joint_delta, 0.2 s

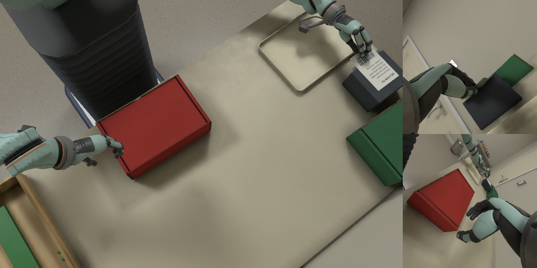R joints 49 59 -38 109 108 -76 -14, 472 -160 161, 18 -1 -98, 14 99 2, 40, tips 13 13 104, 17 66 105, 3 65 105. L joints 26 33 26 47 -60 41 57, 611 547 79, 85 0 -52, -52 0 -85, 0, tips 13 -37 104, 18 -46 106, 4 -47 105. Torso joints 277. Base. Camera 747 -100 966, -23 18 -96, 59 80 1

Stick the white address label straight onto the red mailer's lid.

R501499500499500499500501t500500500i500500500m500500500 L504502499492499501498501t501486495i499513495m500506496 B500500500
